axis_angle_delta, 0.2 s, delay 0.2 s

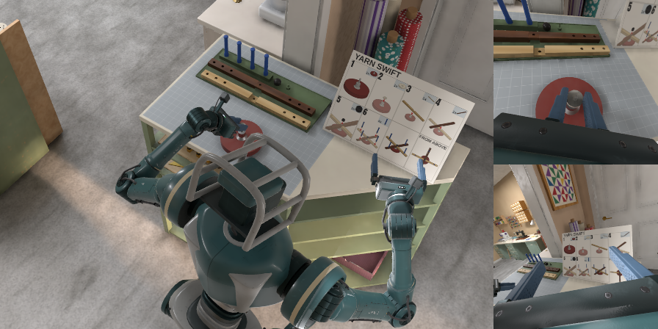R 466 -158 342, 82 58 -7, 57 -82 -4, 110. L 433 381 90, 75 -15 -65, -20 -98 0, 26. Base. Camera -491 -466 1598, 44 39 -81, 67 -74 1

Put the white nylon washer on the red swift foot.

left position: 0.0 0.0 -2.2; gripper: 0.0
base: 0.0 0.0 0.0
